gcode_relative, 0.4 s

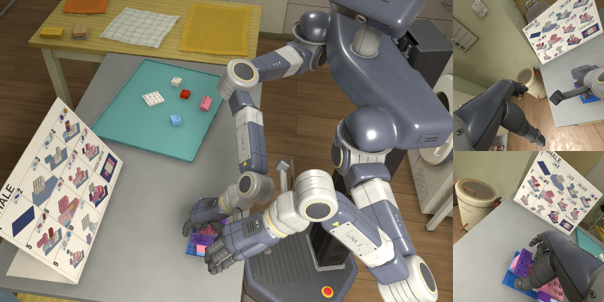R 449 248 86, 3 9 -100, 95 -31 0, 53, tips 16 1 125, 15 95 126, 6 44 74, -10 40 63, -22 39 59. L 392 405 280, 0 0 -100, -100 0 0, 96, tips 15 12 123, 21 -106 124, 4 -106 125, -13 -107 122, -28 -104 102. Base. Camera 508 794 1034, -13 -66 -74, -99 13 5

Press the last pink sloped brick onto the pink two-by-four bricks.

T1 G91 G1 X-6.2 Y-53.6 Z25.5 A-0.7 B0.1 C-9.8 S53.2
T1 M100 (thumb) -1.1 -0.4 0.5
T1 M100 (ring) 0.0 0.3 2.7
T2 G91 G1 X-0.5 Y-0.4 Z0.3
